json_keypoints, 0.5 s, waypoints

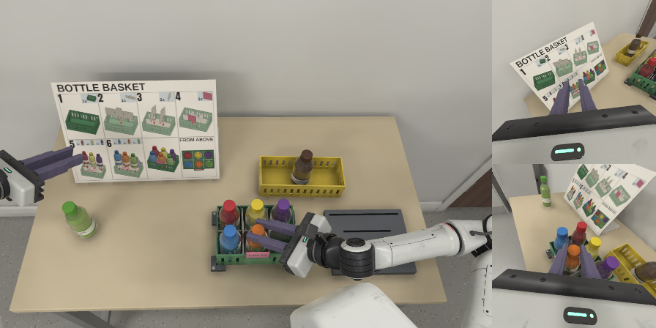R 440 39 953, 54 61 -58, 76 -66 1, 29. L 642 444 1049, 62 -60 -51, -70 -72 0, 22. Base. Camera 112 141 1812, 51 -10 -85, -15 -99 3
{"right": {"points": [375.5, -34.1, 1022.0, 421.5, 55.6, 952.4, 458.8, 23.3, 952.8]}, "left": {"points": [567.9, 515.6, 1110.6, 627.3, 428.9, 1049.0, 656.7, 459.2, 1049.1]}, "base": [0.0, 0.0, 0.000]}

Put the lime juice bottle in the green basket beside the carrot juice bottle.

{"right": {"points": [375.3, -34.1, 1022.0, 414.7, 61.2, 952.2, 464.9, 17.7, 952.8]}, "left": {"points": [567.5, 515.9, 1110.5, 626.9, 429.1, 1048.9, 656.4, 459.5, 1049.1]}}
